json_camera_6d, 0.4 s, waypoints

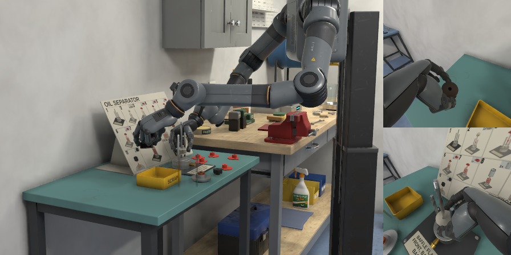R -42 84 1979, 3 87 -50, -99 8 8, 22, tips 17 18 124, 25 68 125, 6 45 63, -14 43 57. L -139 48 1614, -21 77 60, 86 -15 48, 21, tips 16 -22 123, 26 -73 125, 6 -45 63, -14 -43 56. Base. Camera 502, 0 -98 -17
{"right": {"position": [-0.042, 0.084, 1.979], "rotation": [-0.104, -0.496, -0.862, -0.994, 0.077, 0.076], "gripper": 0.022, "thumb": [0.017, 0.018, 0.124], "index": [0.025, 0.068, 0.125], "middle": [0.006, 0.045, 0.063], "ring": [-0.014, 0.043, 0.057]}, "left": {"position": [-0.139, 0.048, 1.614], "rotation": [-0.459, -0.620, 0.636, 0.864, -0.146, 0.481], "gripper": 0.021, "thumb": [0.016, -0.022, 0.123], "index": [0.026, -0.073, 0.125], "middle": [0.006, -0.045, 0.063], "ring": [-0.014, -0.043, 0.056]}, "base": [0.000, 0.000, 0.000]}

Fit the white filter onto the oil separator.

{"right": {"position": [-0.042, 0.100, 1.982], "rotation": [-0.104, -0.495, -0.863, -0.994, 0.072, 0.079], "gripper": 0.007, "thumb": [0.020, 0.033, 0.121], "index": [0.024, 0.055, 0.121], "middle": [0.006, 0.045, 0.064], "ring": [-0.013, 0.043, 0.056]}, "left": {"position": [-0.139, 0.048, 1.613], "rotation": [-0.459, -0.620, 0.636, 0.864, -0.146, 0.481], "gripper": 0.006, "thumb": [0.020, -0.034, 0.121], "index": [0.025, -0.060, 0.122], "middle": [0.006, -0.045, 0.063], "ring": [-0.013, -0.043, 0.056]}, "base": [0.000, 0.000, 0.000]}
